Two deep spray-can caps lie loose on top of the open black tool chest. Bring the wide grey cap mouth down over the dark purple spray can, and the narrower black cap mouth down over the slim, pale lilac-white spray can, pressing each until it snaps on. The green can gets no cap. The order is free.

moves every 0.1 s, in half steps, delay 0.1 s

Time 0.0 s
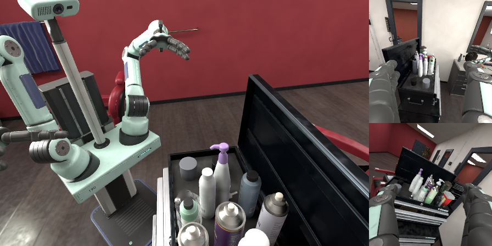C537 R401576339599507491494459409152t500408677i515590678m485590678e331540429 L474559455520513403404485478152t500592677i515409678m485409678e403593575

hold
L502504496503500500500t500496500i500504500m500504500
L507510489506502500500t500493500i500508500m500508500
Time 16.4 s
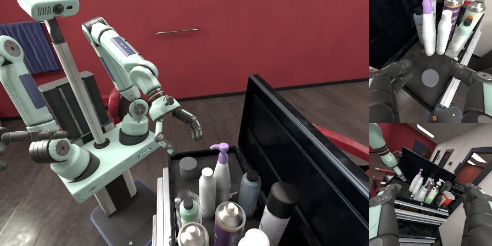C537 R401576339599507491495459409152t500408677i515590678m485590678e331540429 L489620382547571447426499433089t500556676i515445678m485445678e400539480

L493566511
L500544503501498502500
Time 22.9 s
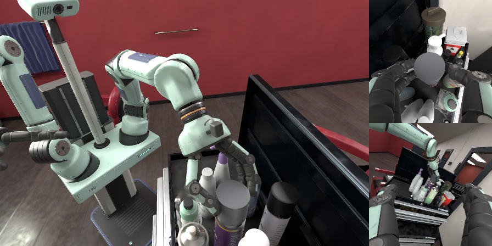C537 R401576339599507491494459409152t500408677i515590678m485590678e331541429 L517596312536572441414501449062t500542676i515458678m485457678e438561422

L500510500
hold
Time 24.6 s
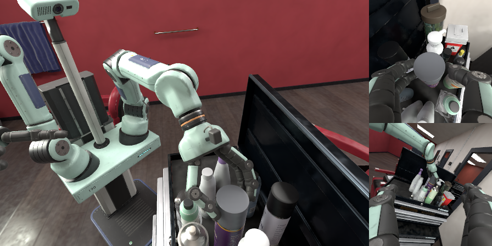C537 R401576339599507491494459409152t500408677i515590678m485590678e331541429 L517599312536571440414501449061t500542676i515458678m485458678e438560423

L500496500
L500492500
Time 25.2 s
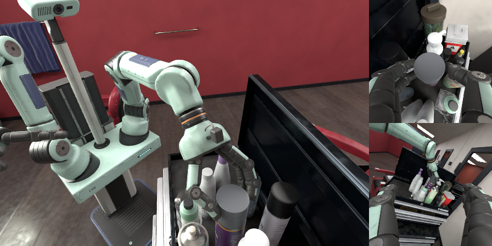C537 R401576339599507491495459409152t500408677i515590678m485590678e331541429 L517598311536572441414501449061t500542676i515458678m485458678e438561422

hold
L500504503t500482496i500514498m500515498
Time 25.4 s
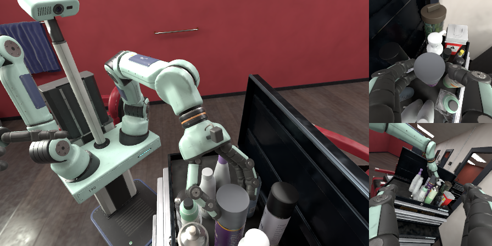C537 R401576339599507491494459409152t500408677i515590678m485590678e331541429 L517598311536572441414501449061t500542676i515458678m485458678e438561422

L500510503t500495499i500504499m500504499
Lt500501500i500499500m500499500
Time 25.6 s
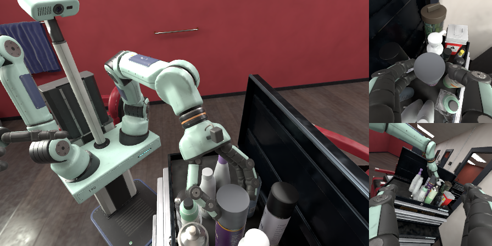C537 R401576339599507491494459409152t500408677i515590678m485590678e331541429 L517598311536572441414501449061t500542676i515458678m485457678e438561422

hold
Lt500501500
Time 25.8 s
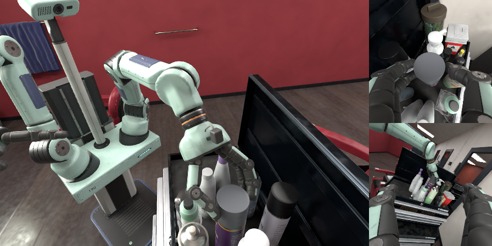C537 R401576339599507491494459409152t500408677i515590678m485590678e331541429 L517598312536572441414501449065t500543676i515457678m485456678e438560422

L500504500i500499500m500499500
Lt500503500i500497500m500497500
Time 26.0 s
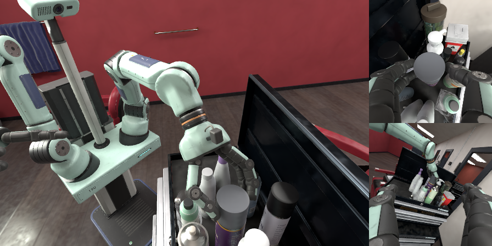C537 R401576339599507491494459409152t500408677i515590678m485590678e331541429 L517599312536572441414501449066t500544676i515456678m485456678e438561422

Lt500506500i500495500m500495500
L500498500t500503500i500498500m500498500
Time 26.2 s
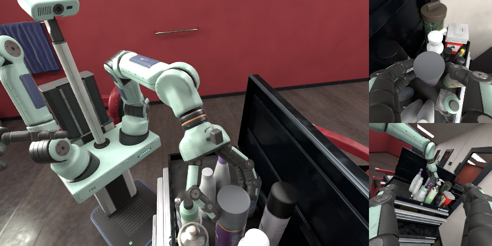C537 R401576339599507491494459409152t500408677i515590678m485590678e331541429 L517599312536572441414501449069t500545676i515454678m485454678e438561422

L498488504t500504500i500496500m500496500
L493476511t500506500i500494500m500494500
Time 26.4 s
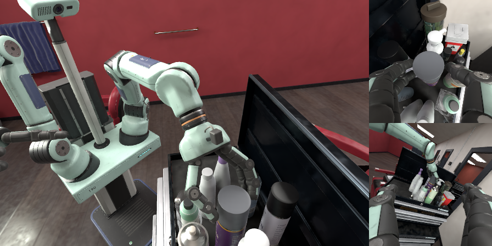C537 R401576339599507491494459409152t500408677i515590678m485590678e331541429 L517598312536572441414501449074t500548676i515452678m485452678e438560423

L487456522t500508500i500493500m500493500
L480438532
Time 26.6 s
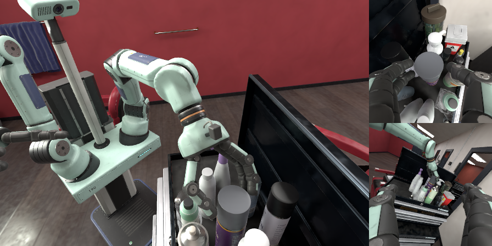C537 R401576339599507491495459409152t500408677i515590678m485590678e331541429 L515594314536572441414501449083t500553676i515448678m485448678e437559425

L472432550m500498500
L465436564e463456555
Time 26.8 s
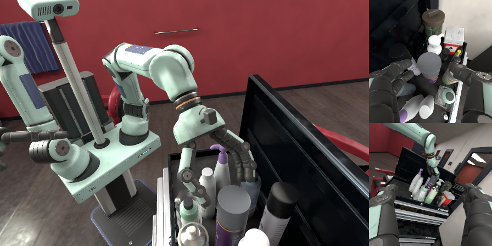C537 R401576339599507491495459409152t500408677i515590678m485590678e331541429 L513587319536572441414501449087t500556676i515446678m485446678e434555429

L465450567e461458556
L468464556e469468550
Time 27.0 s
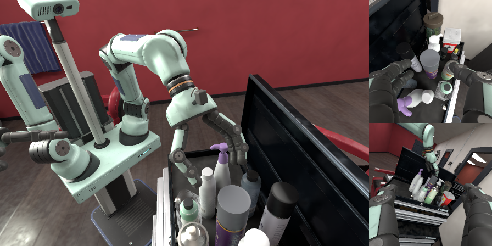C537 R401576339599507491495459409152t500408677i515590678m485590678e331540429 L510582324536572440414501449088t500556676i515446678m485446678e432552432

L480480538e481478537
L488488523e490488522
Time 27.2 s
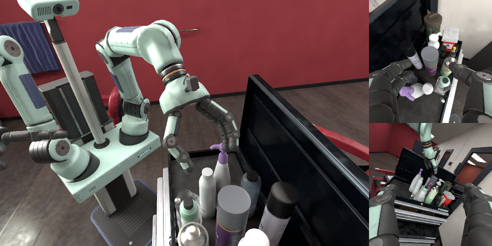C537 R401576339599507491495459409152t500408677i515590678m485590678e331541429 L506578330536572440414501449088t500556676i515446678m485446678e428547440

L496494511e495496507
hold
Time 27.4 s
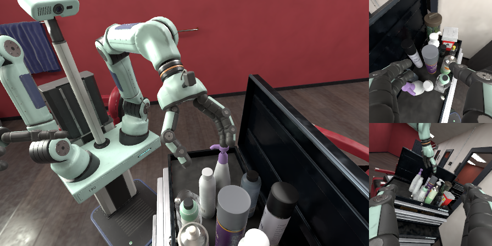C537 R401576339599507491495459409152t500408677i515590678m485590678e331541429 L506578332536572441414501449088t500556676i515446678m485446678e427547441

L500502500
hold
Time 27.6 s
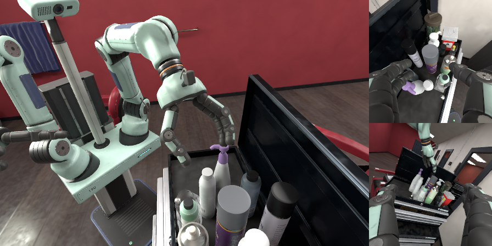C537 R401576339599507491494459409152t500408677i515590678m485590678e331541429 L506578332536572441414501449088t500556676i515446678m485446678e427547441

hold
hold
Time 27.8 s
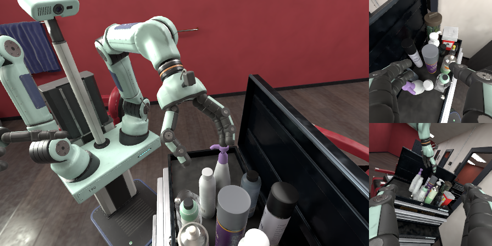C537 R401576339599507491494459409152t500408677i515590678m485590678e331541429 L505578332536572441414501449088t500556676i515446678m485446678e427547441

hold
hold
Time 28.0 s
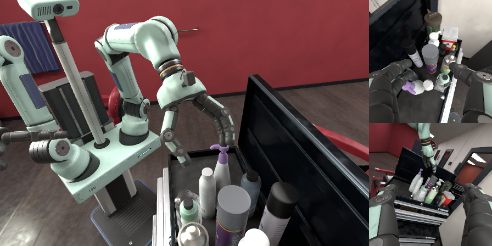C537 R401576339599507491494459409152t500408677i515590678m485590678e331541429 L505578332536572441414501449088t500556676i515446678m485446678e427547441

hold
hold
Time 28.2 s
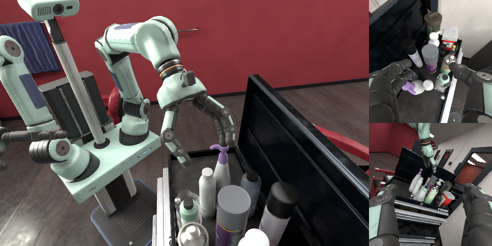C537 R401576339599507491494459409152t500408677i515590678m485590678e331541429 L505578332536572441414501449088t500556676i515446678m485446678e427547441

hold
hold
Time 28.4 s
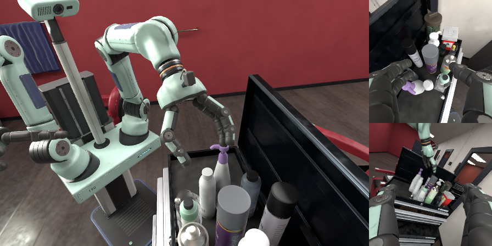C537 R401576339599507491494459409152t500408677i515590678m485590678e331541429 L505578332536572441414501449088t500556676i515446678m485446678e427547441

done
